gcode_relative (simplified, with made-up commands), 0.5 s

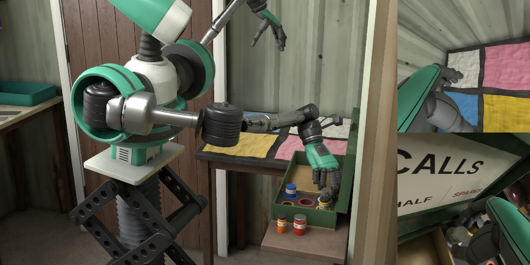R 531 124 858, 0 0 -100, 72 -69 0, 37, tips 15 21 125, 24 73 125, 6 72 125, -10 40 65, -22 39 59. L 191 590 1172, -15 -13 -98, -76 -62 20, 96, tips 15 12 123, 21 -106 124, 4 -106 125, -13 -107 122, -28 -104 102. Base. Camera 770 -1115 1487, -43 83 -34, 89 45 -3

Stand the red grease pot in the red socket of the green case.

T1 G91 G1 X-10.8 Y-1.7 Z26.5 A0.0 B0.0 C0.0 S36.8
